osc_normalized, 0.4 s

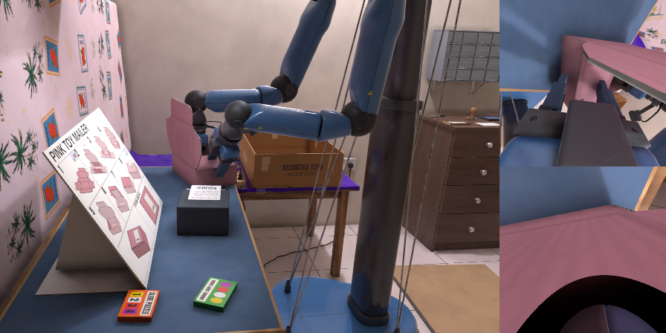R 518 -108 24, 0 0 -100, 32 -95 0, 44. L 466 41 80, 20 -57 -80, 25 -76 60, 56. Base. Camera 593 1256 467, -18 -94 -30, -98 18 3

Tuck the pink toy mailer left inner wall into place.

[0.000, 0.000, 0.000, 0.000, 0.000, 0.000, 0.07, 0.004, -0.010, 0.001, 0.021, 0.015, 0.000, -0.19, 0.000, 0.000, 0.000]
